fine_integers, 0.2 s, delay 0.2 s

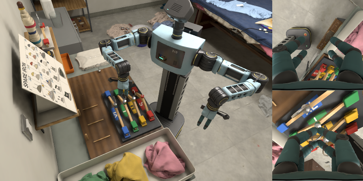R 459 -111 218, 0 0 -100, -88 -48 0, 0, tips 19 -7 130, 19 6 130, -19 7 130, -19 -6 130. L 359 380 229, 0 0 -100, 100 0 0, 54, tips 18 35 131, 19 -35 131, -19 -34 131, -19 35 131. Base. Camera 1030 374 1091, -55 -38 -75, -58 81 2
45860,-11128,21765,-26969,16065,8,0,1866,-661,13025,1857,645,13015,-1857,703,13034,-1857,-586,13024,35909,37977,22911,-22257,-22154,52,5408,1837,3533,13113,1857,-3495,13081,-1857,-3444,13076,-1857,3501,13098,0,0,0

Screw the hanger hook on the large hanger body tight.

45906,-11115,22930,-29847,9787,30,0,1867,-437,12946,1857,356,12886,-1857,262,12908,-1857,-385,12923,35919,37990,22903,-22251,-22149,28,5450,1838,3533,13115,1857,-3567,13093,-1857,-3466,13079,-1857,3479,13038,0,4,-3
